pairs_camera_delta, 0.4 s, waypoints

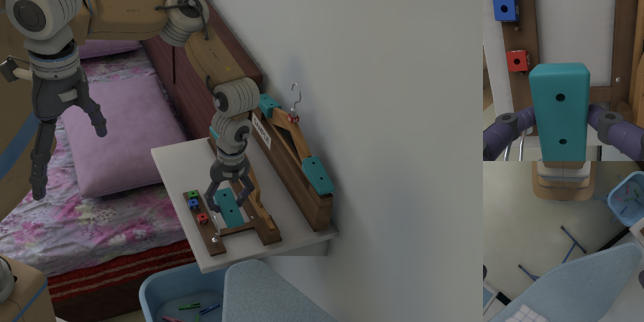R -239 -5 863, -5 76 65, 40 -59 71, 126, tips 0 -74 146, 0 74 147. L -31 104 1445, -5 76 65, 93 -21 31, 35, tips 0 25 145, 0 -27 146. Base. Camera 1108, 4 -75 -65

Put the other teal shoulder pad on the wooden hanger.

R: position x=+0 y=+0 z=+0 rotation rx=+0.0 ry=+0.1 rz=+0.0 | L: position x=+79 y=+0 z=+2 grip=-15 thumb thumb_x=+0 thumb_y=-30 thumb_z=-14 index index_x=+0 index_y=+44 index_z=-23 | base forward=+0 left=+0 turn_left=+0.0
